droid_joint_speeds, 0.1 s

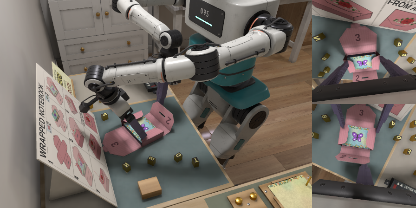R joints 94 5 -100 108 -99 80 -83, 358 50 51, 17 3 -99, 13 -99 0, 0. L joints 91 9 -109 47 120 -96 43, 501 103 45, -41 -4 -91, 13 -99 -1, 123. Torso joints 315. Base. Camera 787 789 721, -38 -69 -62, -88 48 0

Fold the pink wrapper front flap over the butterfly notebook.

[0.00, 0.00, 0.00, 0.00, 0.00, 0.00, 0.00, 1.00, 0.00, 0.00, 0.00, 0.00, 0.00, 0.00, 0.00, 0.04, 0.000, 0.000, 0.000, 0.00]
